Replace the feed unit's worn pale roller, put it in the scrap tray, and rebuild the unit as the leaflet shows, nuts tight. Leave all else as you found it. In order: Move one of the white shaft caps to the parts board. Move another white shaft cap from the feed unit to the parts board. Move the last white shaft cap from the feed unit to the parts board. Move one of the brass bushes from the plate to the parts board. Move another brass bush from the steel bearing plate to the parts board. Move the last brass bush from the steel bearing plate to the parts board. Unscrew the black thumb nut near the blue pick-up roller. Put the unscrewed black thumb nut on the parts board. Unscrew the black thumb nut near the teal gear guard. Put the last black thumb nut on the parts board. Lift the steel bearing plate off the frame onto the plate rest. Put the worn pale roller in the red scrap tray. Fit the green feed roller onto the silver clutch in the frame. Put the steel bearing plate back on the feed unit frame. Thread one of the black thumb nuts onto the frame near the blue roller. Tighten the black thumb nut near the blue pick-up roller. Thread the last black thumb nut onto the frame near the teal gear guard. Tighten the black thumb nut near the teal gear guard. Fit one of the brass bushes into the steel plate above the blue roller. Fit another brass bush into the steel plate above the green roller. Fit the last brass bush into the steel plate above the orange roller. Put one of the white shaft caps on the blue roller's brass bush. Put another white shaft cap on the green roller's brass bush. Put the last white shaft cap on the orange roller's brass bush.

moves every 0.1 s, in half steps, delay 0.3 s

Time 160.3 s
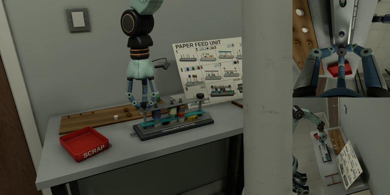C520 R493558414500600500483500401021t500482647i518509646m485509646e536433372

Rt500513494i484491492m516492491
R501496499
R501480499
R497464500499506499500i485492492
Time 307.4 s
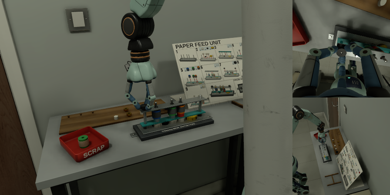C520 R493561413500600500600500504021t500482645i517508646m487512646e535434373

R500498500500496500500t500492500i505505500m492502500
R500494500500496500500t500494501m492501500
R500478500i503503500
R499462501500494500500
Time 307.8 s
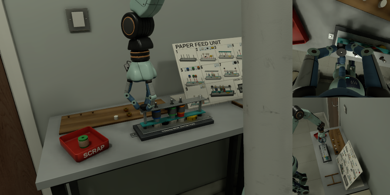C520 R493560413500600500600500507028t500478646i520510646m483514646e535433373

R502450507500466500500i500501500m499499500
R508450515499434499500
R518468533499416499500
R527494550499406499500
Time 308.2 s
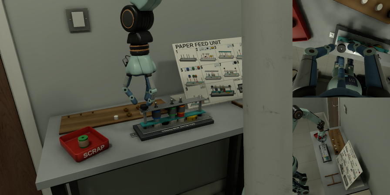C520 R493554414500600500599500513039t500473647i524513647m476515646e537431371

R534514564499400499500
R537524572500398500500
R541528576500396500500
R544530576500394500500
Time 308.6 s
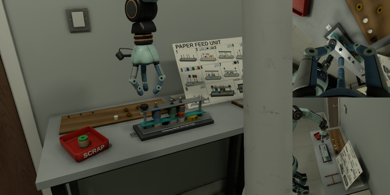C520 R497549422500600500571500571039t500473647i524514647m476514646e540430371

R541530576500392500500
R541530576500392500500
R539534572500392500500
R535538565500394500500
